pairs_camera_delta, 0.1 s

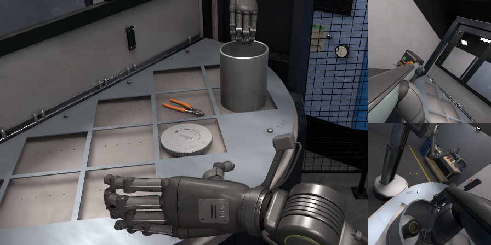R 214 -289 1407, 1 85 53, -4 53 -85, 50, tips 18 21 148, 25 90 149, 5 90 149, -15 91 145, -33 102 130. L -26 80 676, -36 -18 92, 93 -10 35, 114, tips 17 43 125, 25 -154 125, 5 -155 126, -15 -155 122, -37 -150 98. Camera 758, -6 -85 -53

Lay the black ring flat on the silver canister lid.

R: position x=+0 y=+17 z=+9 grip=+16 thumb thumb_x=+0 thumb_y=-9 thumb_z=+0 index index_x=+0 index_y=+9 index_z=+0 middle middle_x=+0 middle_y=+9 middle_z=+0 ring ring_x=+0 ring_y=+9 ring_z=+0 little little_x=+0 little_y=+0 little_z=+0 | L: position x=+0 y=+0 z=+0 rotation rx=+0.1 ry=+0.0 rz=+0.1 thumb thumb_x=+0 thumb_y=+1 thumb_z=+0 index index_x=+0 index_y=+0 index_z=+0 middle middle_x=+0 middle_y=+0 middle_z=+0 ring ring_x=+0 ring_y=+0 ring_z=+0 little little_x=+0 little_y=+0 little_z=+0
